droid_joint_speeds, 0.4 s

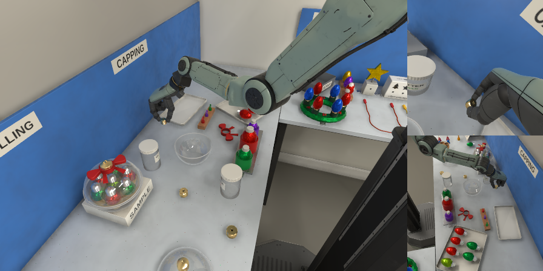R joints 36 27 62 25 -60 -45, 655 -306 114, 0 0 -100, 100 4 0, 8, tips 21 37 148, 22 74 150, 8 54 76, -14 52 68. Torso joints 817. Base. Camera 275 452 713, 20 -74 -64, -97 -25 -1

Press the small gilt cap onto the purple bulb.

[0.36, -0.29, 0.65, 0.13, -0.53, -0.24, 1.00, 0.000, 0.000, 0.000, 0.000, 0.000, 0.000, 0.000, 0.000, 0.000, 0.000, 0.000, 0.000, 0.000, 0.000, 0.000, 0.000]
